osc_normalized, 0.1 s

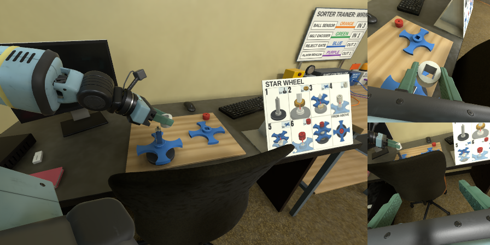R 405 -133 276, 43 79 -44, 88 -47 1, 110. L 482 395 181, 77 -23 -59, -28 -96 0, 38. Base. Head 44 32. Camera 223 62 429, 61 59 -53, 70 -71 0

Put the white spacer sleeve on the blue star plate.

[0.000, 0.000, 0.000, 0.000, 0.000, 0.000, -1.00, -0.027, 0.058, -0.016, -0.011, -0.042, 0.018, 0.49, 0.000, 0.000, 0.000, 0.000, 0.000]
